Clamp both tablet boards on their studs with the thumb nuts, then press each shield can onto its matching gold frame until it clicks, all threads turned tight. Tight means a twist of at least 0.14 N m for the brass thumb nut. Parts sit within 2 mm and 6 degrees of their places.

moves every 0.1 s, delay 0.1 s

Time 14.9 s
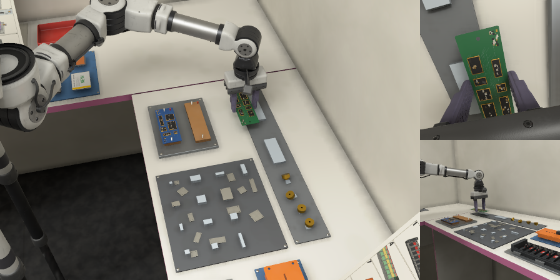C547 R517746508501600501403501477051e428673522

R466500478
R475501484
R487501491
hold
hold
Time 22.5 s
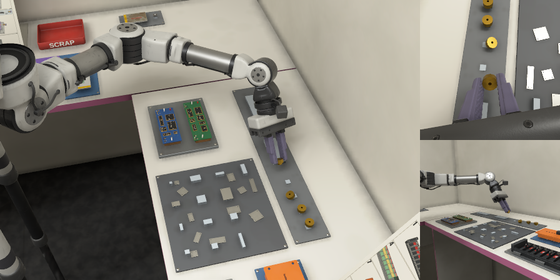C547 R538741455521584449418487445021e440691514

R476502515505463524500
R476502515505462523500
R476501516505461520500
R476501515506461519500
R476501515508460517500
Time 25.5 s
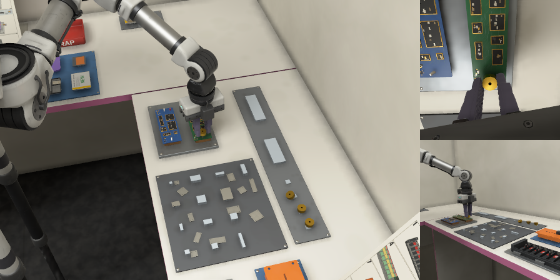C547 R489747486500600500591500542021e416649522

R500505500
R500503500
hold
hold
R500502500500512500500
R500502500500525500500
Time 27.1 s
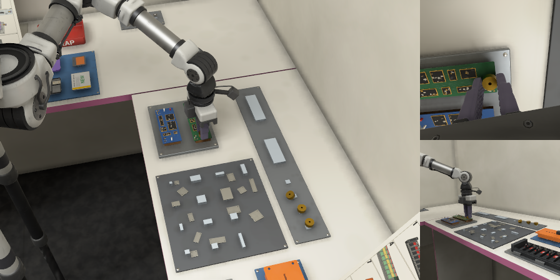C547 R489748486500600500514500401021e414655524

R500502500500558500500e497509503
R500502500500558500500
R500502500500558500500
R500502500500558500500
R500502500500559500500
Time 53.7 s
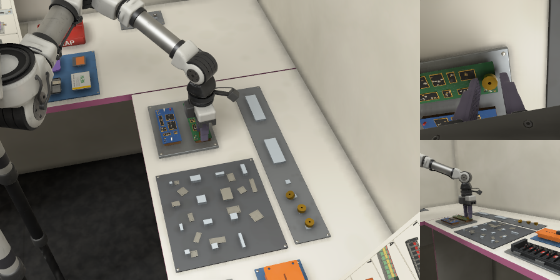C547 R489749486500600500538500408030e414656524

R500500500500442500500
R500500500500442501500
R500500500500442501500
R500500500500442500500
R500500500500442500500
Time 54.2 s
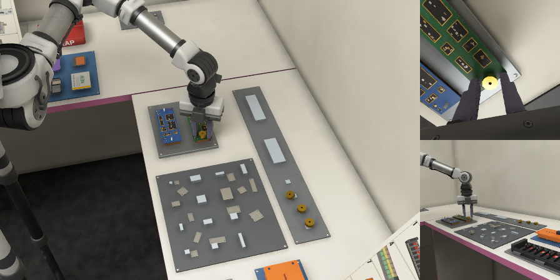C547 R489749486500600500600500497030e415652523

R500499500500455500500
R500499500500477500500
R500500500
hold
hold
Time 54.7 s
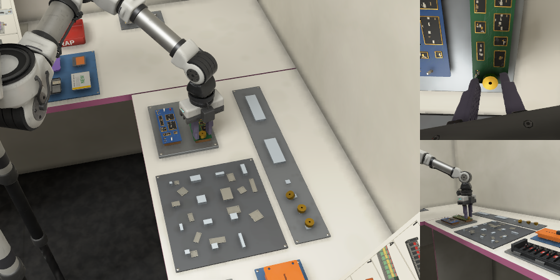C547 R489748486500600500588500547030e416650522

hold
hold
R500501500
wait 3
R500500500500500500471
hold
hold
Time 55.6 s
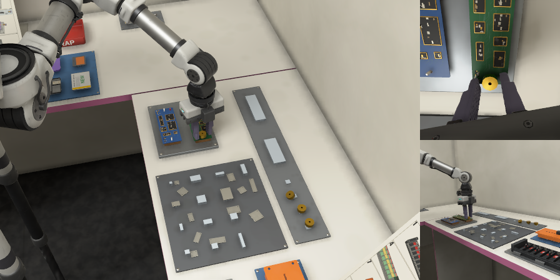C547 R489749486500600500588500547030e416651522

hold
hold
hold
R500500500500505500500
R500500500500516500500
R500500500500530500500
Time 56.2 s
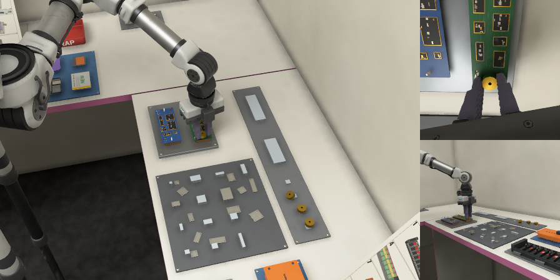C547 R489749486500600500591500542021e416651522

R500500500500543500500
R500500500500551500500
R500500500500554500500
R500500500500555500500
R500500500500555500500
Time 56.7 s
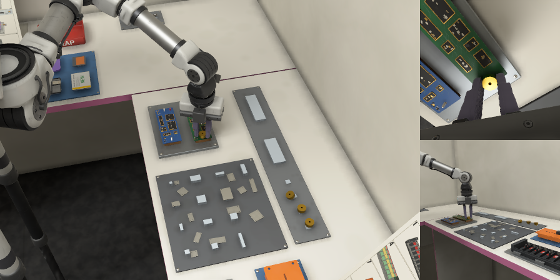C547 R489749486500600500596500471021e415653523

R500500500500554500500
R500500500500554500500
R500500500500555500500
R500500500500555500500
R500500500499554500500
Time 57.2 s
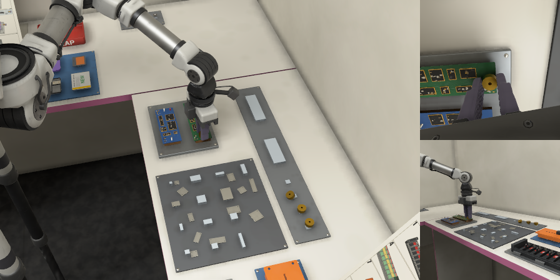C547 R489749486500600500529500404021e414656524

R500500500499554500500
R500500500499555500500
R500500500499555500500
R500500500500554500500
R500500499500554500500
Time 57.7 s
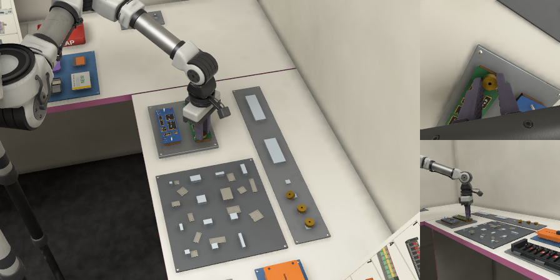C547 R489749486500600500429500430021e414658525

R500500499499555500500
R500500499499555500500
R500499500500554500500
R500499500500554500500
R500499500500555500500
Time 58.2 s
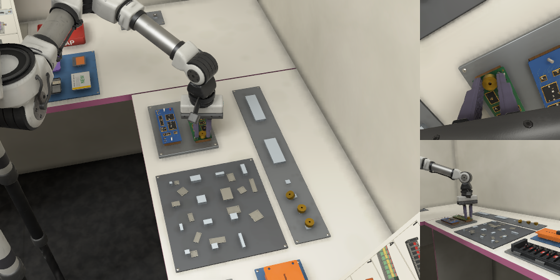C547 R489749486500600500402500520021e413660525

R500499499500555500500
R500499499499554500500
R500499499499554500500
R500499499500543500500
R500499500500523500500
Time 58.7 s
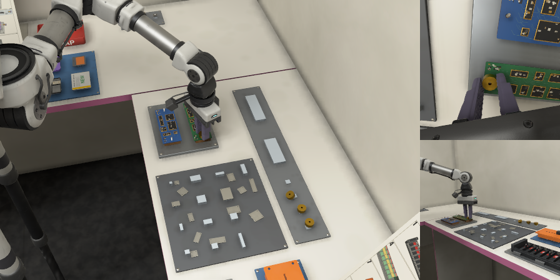C547 R489749486500600500452500588021e413661525

hold
hold
hold
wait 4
R500499500500518499500
R500499500500533499500
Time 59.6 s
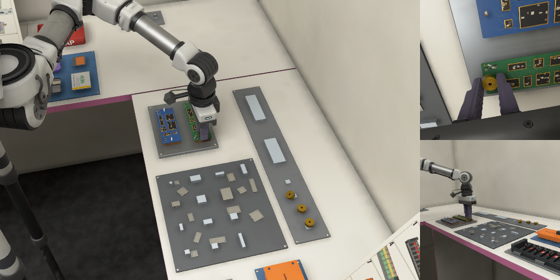C547 R489749486500600500472500596021e413661525

R500499500500526500500
R500500500500510500500
hold
hold
hold
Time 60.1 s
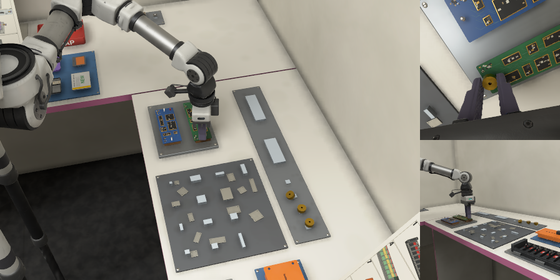C547 R489749486500600500502500600021e412662526

hold
hold
hold
R500501500500500500513
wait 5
R500494500
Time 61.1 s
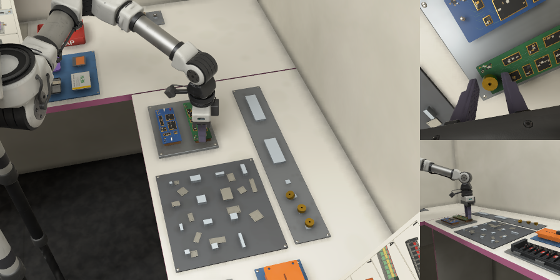C547 R489749486500600500502500600034e412662526

R500485500
R505483495500491500500
R513491486500474501500
R521498479500462500500
R524501477500457498500
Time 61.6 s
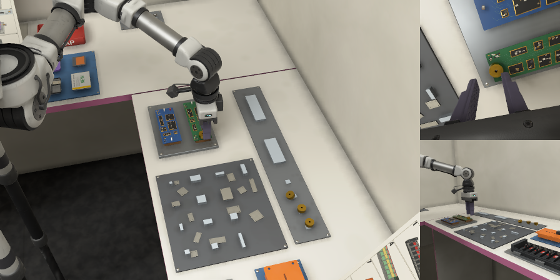C547 R494744481500600500471500596034e418659524

R525500477500456495500
R525500477499456494500
R525500477498456493500e521504492
R525500477497456493500e522506491
R525500477496456493500
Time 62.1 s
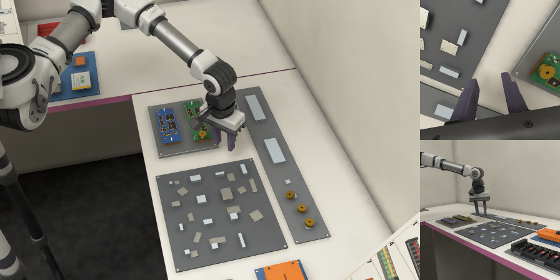C547 R507744469510600501412508547034e431660519

R525500477495457492500
R525500477495457492500
R525500477494457492500
R525500477492457492500
R525500477491457492500
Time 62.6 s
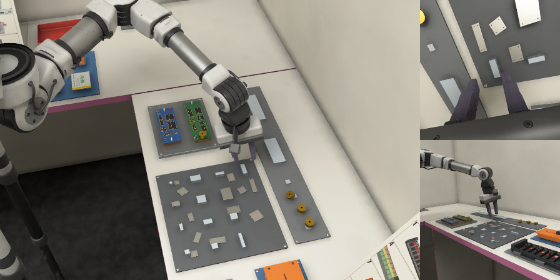C547 R519744458520598503405521478034e440661514

R525499477490457492500
R525499477489457491500
R525500477488458491500
R524500477487459491500
R524500477486459491500
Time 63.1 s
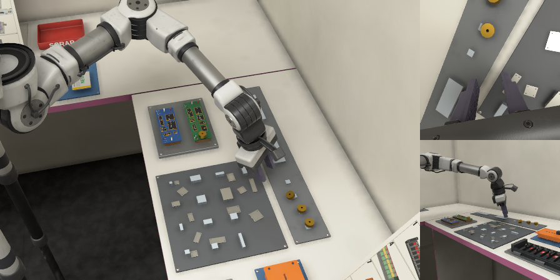C547 R532744446532595504451520415034e450667507

R525500477486459491500
R522504480487464492500
R517510484489472494500
R510511491493483496500
R504506496497493498500
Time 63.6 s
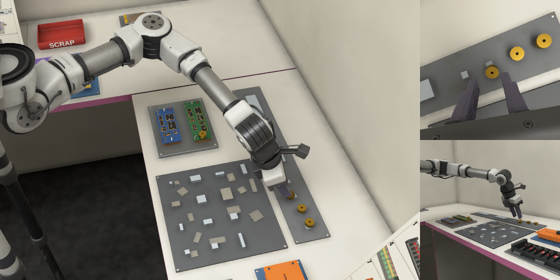C547 R543746436541591506512501401034e459676499

hold
R500500500
hold
R502503500498500498500
R504508501496500495500
R505512501495500495500
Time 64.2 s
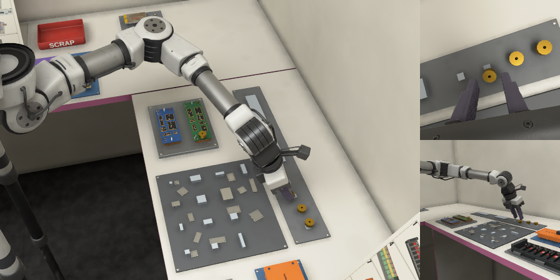C547 R544748435542590505515499401034e459678499

R506512501497500497500
R505509501
hold
R500501500
hold
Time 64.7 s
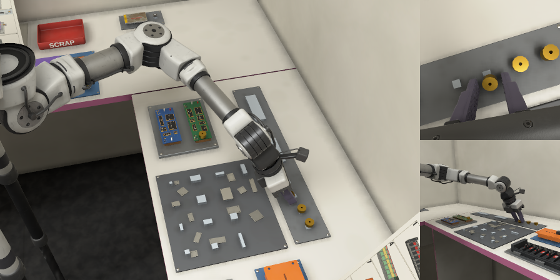C547 R546752436547588501515494401034e458683500

hold
R500500500500500500466
hold
hold
hold
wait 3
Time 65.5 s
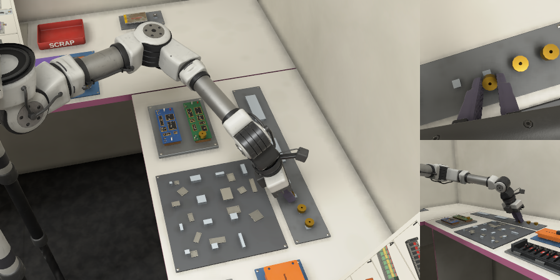C547 R546752436547588501515494401021e458683500

hold
R500497500
R500492500
R497483502499498502500
R491473505498495507500
R480473511495489510500
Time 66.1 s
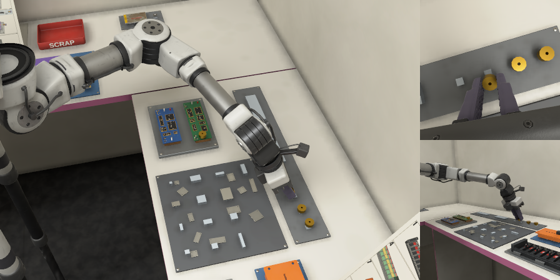C547 R544746437543590502518493402021e457679501

R465485519491480511500
R455496526489472511500
R451500529490469511500
R450501529491469512500
R450501528492469512500
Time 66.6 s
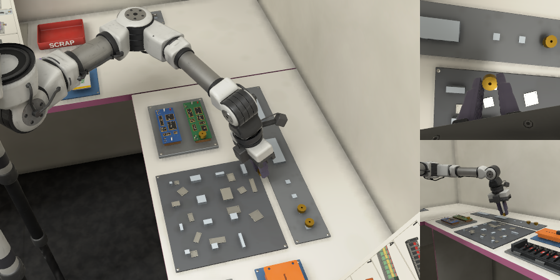C547 R522742449525597501562485423021e444678513

R450501529493468512500
R450501529495468512500
R450501529496468512500
R450501528498467512500e462504517
R451501528498467509500
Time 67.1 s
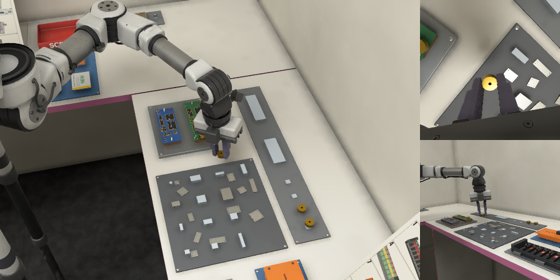C547 R499742463507600500593494465021e429679521

R452501528499467505500
R453501529500468502500
R454500528500469501500
R461500524500473501500
R470500518500479501500
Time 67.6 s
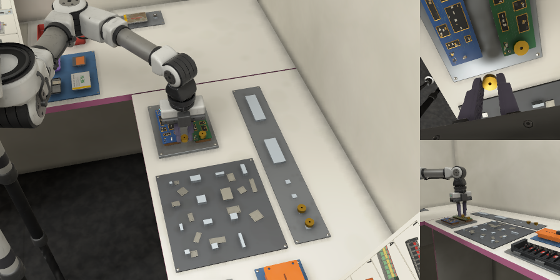C547 R475742477501600500598499521021e403680528

R482501511500487501500
R492501505500494500500
hold
hold
hold
R499504505
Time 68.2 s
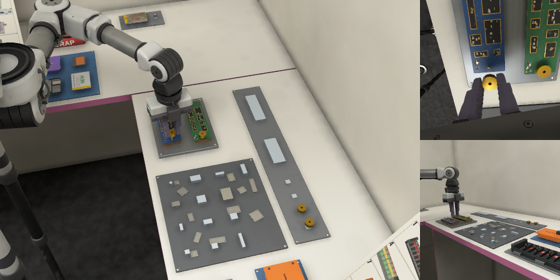C547 R468743481500600500593500537021e391680529

R498509508
R498510506
R499508502
R500506500
R500505500
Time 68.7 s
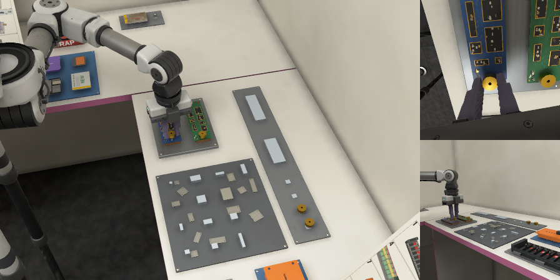C547 R468746483500600500593500537021e389682529

R500506500
R500506500
hold
hold
R500501500500512500500
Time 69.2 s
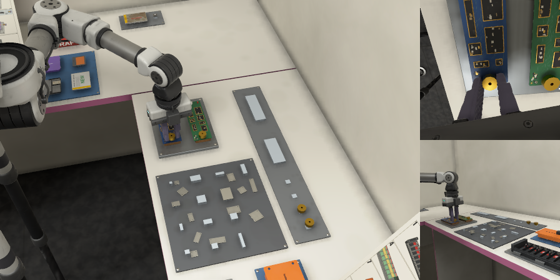C547 R468748483500600500593500537021e389683529

R500501500500525500500
R500501500500540500500
R500501500500551500500e500494501
R500501500500556500500
R500501500500557500500
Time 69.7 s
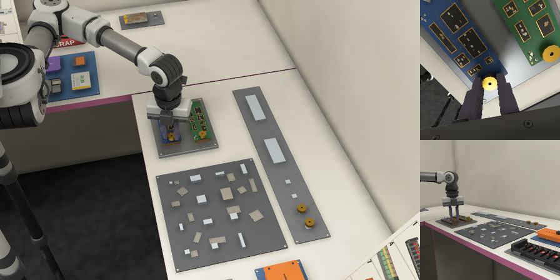C547 R468748483500600500597500476021e390680529

R500501500500558500500
R500501500500558500500
R500501500500558500500e500494501
R500501500500558500500
R500501500499557500500
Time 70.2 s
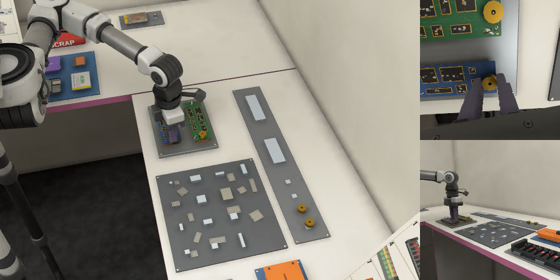C547 R468748483500600500518500402021e391675529

R500501500499557500500
R500501500500557500500
R500501500500558500500
R500501500500558500500e501497500
R500501500500557500500
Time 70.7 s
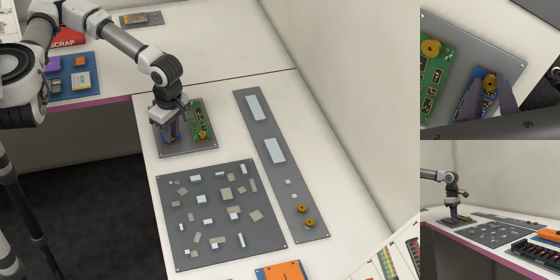C547 R468748483500600500425500434021e392671529

R500501500499557500500
R500501500499557500500
R500501500500557500500
R500501500500558500500e501496500
R500501500500558500500
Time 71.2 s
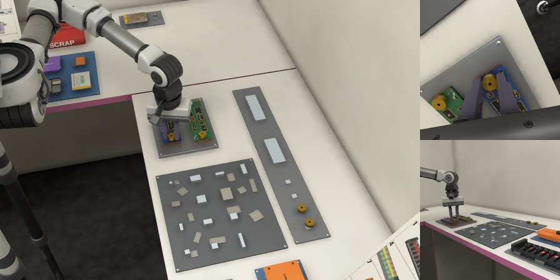C547 R468748483500600500405500531021e392668529

R500501500500557500500
R500501500500557500500
R500501500500557500500e500498500
R500501500500558500500
R500501500500554500500
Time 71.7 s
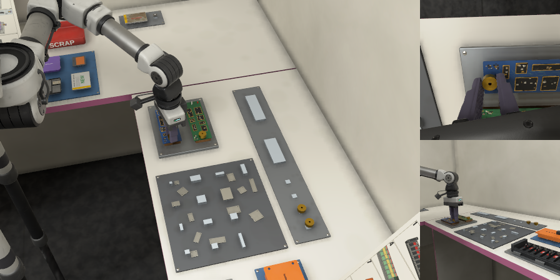C547 R468748483500600500467500595021e393666528

R500501500500534500500
R500501500500513500500
hold
hold
R500501500500500500510
R500501500499500500509
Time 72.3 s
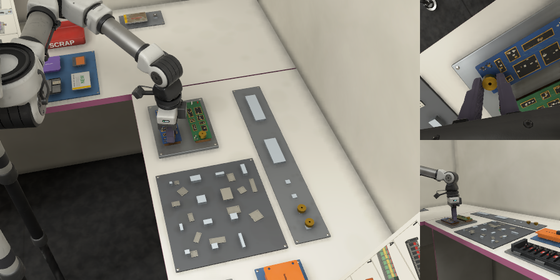C547 R468748483500600500508500600021e393665528

R500500500
hold
R500500500500497500500
R500500500500487500500
R500500500500475500500
